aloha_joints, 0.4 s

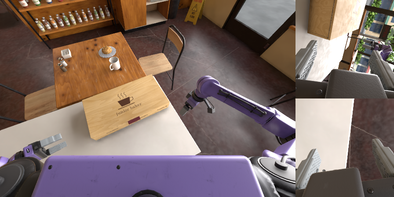R joints 41 66 122 121 -74 -101 42, 399 -234 164, -5 13 -99, 63 -76 -13, 94. L joints 69 120 50 103 23 -76 -36, 217 440 163, 56 -75 -34, 19 -28 94, 94. Torso joints 837. Base. Head 0 60. Camera 116 0 776, 50 0 -87, 0 -100 0
[1.211, 2.095, 0.876, 1.797, 0.404, -1.332, -0.623, 1.00, 0.722, 1.145, 2.125, 2.112, -1.300, -1.767, 0.727, 1.00, 0.837, 0.000, 0.000, 0.000, -0.001, 1.052]

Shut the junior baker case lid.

[1.110, 2.200, 1.020, 1.852, 0.306, -1.314, -0.553, 1.00, 0.723, 1.144, 2.125, 2.112, -1.300, -1.768, 0.728, 1.00, 0.837, 0.000, 0.000, 0.000, -0.001, 1.049]
